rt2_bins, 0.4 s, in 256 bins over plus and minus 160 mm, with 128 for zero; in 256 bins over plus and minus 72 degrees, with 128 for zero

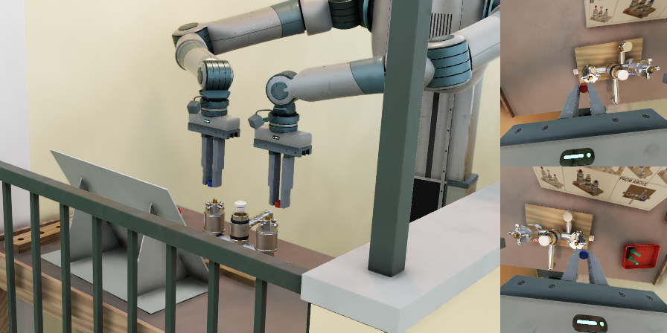R 535 -365 175, 0 0 -100, -18 -98 0, 20. L 574 -159 175, 0 0 -100, -17 -98 0, 20. Base. Camera 2038 576 701, -84 -47 -26, -50 87 4

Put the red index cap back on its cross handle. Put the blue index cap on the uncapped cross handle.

0 134 135 116 128 128 128 238 131 119 116 128 128 128 238 128 128 128
